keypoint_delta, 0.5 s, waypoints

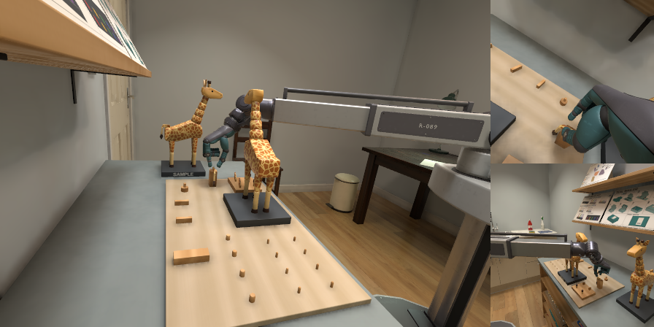R -81 254 817, 5 99 -16, -96 0 -29, 2, tips 15 33 122, 16 63 122, 6 36 87, -9 31 79, -18 32 70. Camera 354, 3 28 96, 100 -10 0

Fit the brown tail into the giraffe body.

R504518493502502506493501504t499500501i500500500m500500500r500500500l500500500
